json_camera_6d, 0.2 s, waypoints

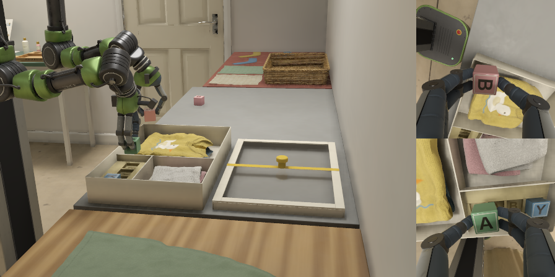R -216 8 1362, 3 95 32, -19 32 -93, 33, tips 0 -25 145, 12 24 146, -12 25 146. L -198 -95 1644, 3 95 32, 100 -5 6, 33, tips 0 25 145, 12 -25 147, -12 -25 146. Base. Camera 560, -3 -95 -32
{"right": {"position": [-0.216, 0.008, 1.362], "rotation": [0.981, 0.038, -0.192, -0.194, 0.324, -0.926], "gripper": 0.033, "thumb": [0.000, -0.025, 0.145], "index": [0.012, 0.024, 0.146], "middle": [-0.012, 0.025, 0.146]}, "left": {"position": [-0.198, -0.095, 1.644], "rotation": [-0.071, -0.316, 0.946, 0.997, -0.051, 0.058], "gripper": 0.033, "thumb": [0.000, 0.025, 0.145], "index": [0.012, -0.025, 0.147], "middle": [-0.012, -0.025, 0.146]}, "base": [0.000, 0.000, 0.000]}

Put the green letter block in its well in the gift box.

{"right": {"position": [-0.215, 0.008, 1.363], "rotation": [0.980, 0.043, -0.193, -0.196, 0.320, -0.927], "gripper": 0.019, "thumb": [0.000, -0.013, 0.141], "index": [0.012, 0.014, 0.143], "middle": [-0.012, 0.016, 0.144]}, "left": {"position": [-0.197, -0.095, 1.645], "rotation": [-0.071, -0.314, 0.947, 0.997, -0.049, 0.059], "gripper": 0.019, "thumb": [0.000, 0.012, 0.141], "index": [0.012, -0.013, 0.144], "middle": [-0.012, -0.015, 0.144]}, "base": [-0.014, -0.016, 0.000]}
